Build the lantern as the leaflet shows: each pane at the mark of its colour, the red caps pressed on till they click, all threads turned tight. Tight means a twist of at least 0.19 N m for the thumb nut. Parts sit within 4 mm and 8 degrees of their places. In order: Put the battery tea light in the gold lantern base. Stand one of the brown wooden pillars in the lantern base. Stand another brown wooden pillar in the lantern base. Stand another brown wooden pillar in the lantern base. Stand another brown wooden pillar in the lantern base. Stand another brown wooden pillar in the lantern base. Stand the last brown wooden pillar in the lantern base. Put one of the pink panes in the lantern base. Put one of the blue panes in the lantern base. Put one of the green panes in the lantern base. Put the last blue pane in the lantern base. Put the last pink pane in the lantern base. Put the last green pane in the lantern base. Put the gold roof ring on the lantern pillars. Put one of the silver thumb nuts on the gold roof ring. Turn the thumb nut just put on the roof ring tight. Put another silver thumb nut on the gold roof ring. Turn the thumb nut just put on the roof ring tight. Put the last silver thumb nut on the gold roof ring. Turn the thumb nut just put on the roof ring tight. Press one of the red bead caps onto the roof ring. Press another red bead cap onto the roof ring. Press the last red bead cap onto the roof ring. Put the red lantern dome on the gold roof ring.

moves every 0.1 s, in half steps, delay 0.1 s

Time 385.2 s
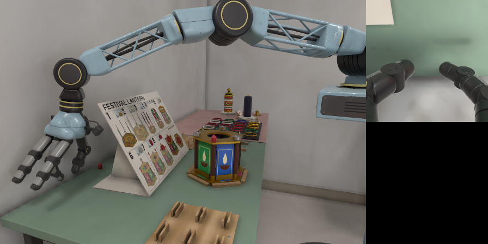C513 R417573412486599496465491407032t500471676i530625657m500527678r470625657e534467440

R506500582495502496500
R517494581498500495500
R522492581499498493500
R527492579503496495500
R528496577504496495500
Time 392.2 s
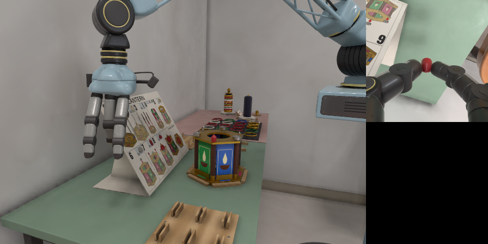C513 R465540395497600500501500400010t500481675i530595676m500515678r470595676e559413437

R592480605500490500500
R593486608500488500500e568422558
R593490608499488502500
R593496608499488502500
R590500609499488502500
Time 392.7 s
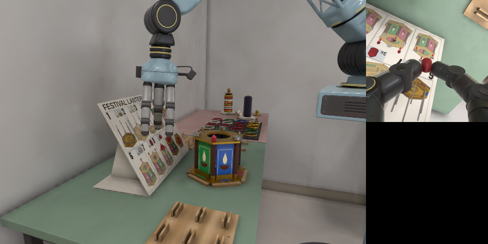C513 R488537421494600499511500401010t500481675i530595676m500515678r470595676e576393452

R591506607502490501500
R592510605502490501500
R591514603499488502500
R587518603499488502500
R574524588499492502500
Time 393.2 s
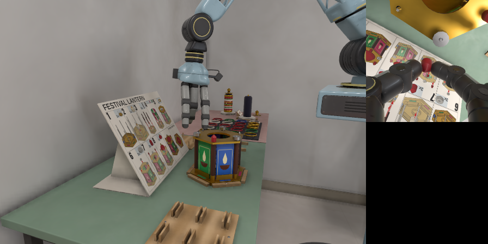C513 R511540448491600498521500402010t500481675i530595676m500515678r470595676e591383466

R553528560500494500500
R529524533
R511512514
hold
R501498498
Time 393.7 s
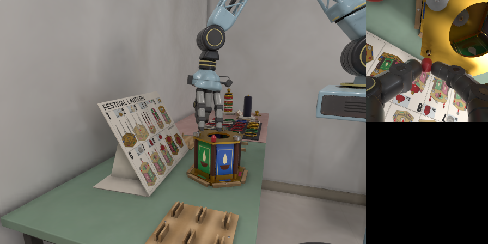C513 R518544457491600497524500403010t500481675i530595676m500515678r470595676e593383471

hold
hold
R504502500
R507506499
R509508500
R509508500
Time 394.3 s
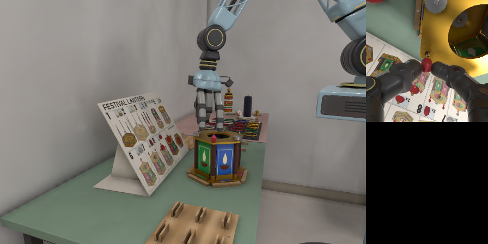C513 R519545457491600498523500403010t500481675i530595676m500515678r470595676e593383471

R509508500
R506510501
R502512501
R500512500
R500510500
